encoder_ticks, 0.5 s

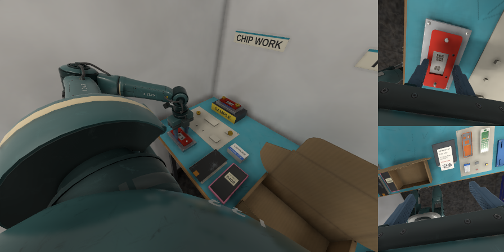R joints 156 47 -126 100 -47 101 -136, 371 -256 406, 0 0 -100, 0 -100 0, 110. L joints 81 93 -101 119 -99 73 -63, 315 425 42, 0 0 -100, 100 0 0, 49. Torso joints 371. Base. Head 52 44. Camera 80 65 501, 45 57 -69, 79 -62 0
3826,2587,618,3191,1511,3199,496,110,2975,3106,903,3404,920,2882,1335,49,371,0,0,2048,2639,2544

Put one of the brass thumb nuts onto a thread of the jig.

3826,2587,618,3191,1511,3200,496,110,2980,2860,930,3356,816,3027,1548,35,371,0,0,2048,2637,2544
